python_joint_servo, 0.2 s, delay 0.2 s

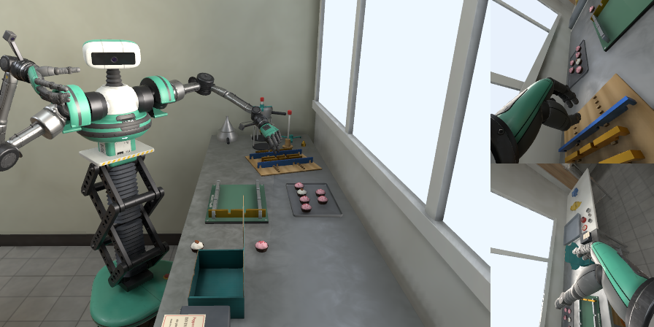R joints 27 63 36 126 78 -82 121, 425 -341 526, 68 73 -4, 66 -63 -40, 96, tips 15 -12 123, 21 106 124, 4 106 125, -13 107 122, -28 104 102. L joints 51 101 -73 89 157 -23 -98, 457 574 100, 40 20 -90, -81 54 -24, 17, tips 15 -31 125, 24 -63 125, 7 -63 126, -10 -40 66, -21 -39 60. Torso joints 302. Base. Camera 1518 -777 660, -64 69 -35, 73 68 0
right.servo_j([0.463, 1.105, 0.634, 2.199, 1.354, -1.432, 2.116])
right.gripper.move(0.096)
right.move_thumb(0.015, -0.012, 0.123)
right.move_index(0.021, 0.106, 0.124)
right.move_middle(0.004, 0.106, 0.125)
right.move_ring(-0.013, 0.107, 0.122)
right.move_little(-0.028, 0.104, 0.102)
left.servo_j([0.895, 1.761, -1.275, 1.561, 2.745, -0.400, -1.712])
left.gripper.move(0.017)
left.move_thumb(0.015, -0.031, 0.125)
left.move_index(0.024, -0.063, 0.125)
left.move_middle(0.007, -0.063, 0.126)
left.move_ring(-0.010, -0.040, 0.066)
left.move_little(-0.021, -0.039, 0.060)
torso.move(0.302)
base.move(0.000, 0.000, 0.000)

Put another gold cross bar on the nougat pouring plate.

right.servo_j([0.470, 1.111, 0.631, 2.196, 1.357, -1.432, 2.118])
left.servo_j([1.330, 1.746, -1.695, 1.282, 2.859, -0.637, -1.890])
left.move_index(0.023, -0.063, 0.125)
left.move_middle(0.007, -0.064, 0.125)
torso.move(0.301)
